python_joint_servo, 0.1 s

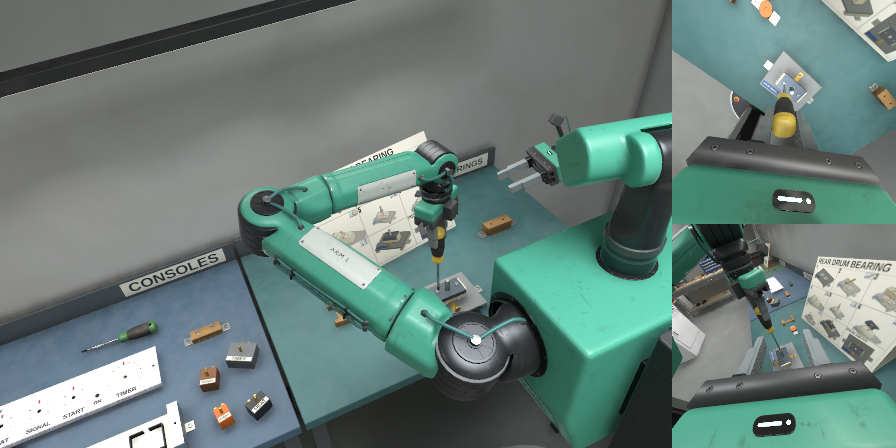R joints 55 68 -55 127 -55 35 -37, 485 -132 301, 19 94 -28, 96 -23 -13, 55. L joints 107 32 -99 119 -76 83 115, 453 74 241, -3 -1 -100, 50 -87 -1, 29. Torso joints 681. Base. Camera -304 523 1074, 73 -21 -66, -37 -92 -12
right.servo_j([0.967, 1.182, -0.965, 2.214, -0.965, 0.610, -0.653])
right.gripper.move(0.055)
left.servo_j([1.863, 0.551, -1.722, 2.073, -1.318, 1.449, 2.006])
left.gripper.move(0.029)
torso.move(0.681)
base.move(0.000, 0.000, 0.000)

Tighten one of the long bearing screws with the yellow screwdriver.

left.servo_j([1.858, 0.550, -1.726, 2.077, -1.329, 1.444, 2.004])
left.gripper.move(0.000)
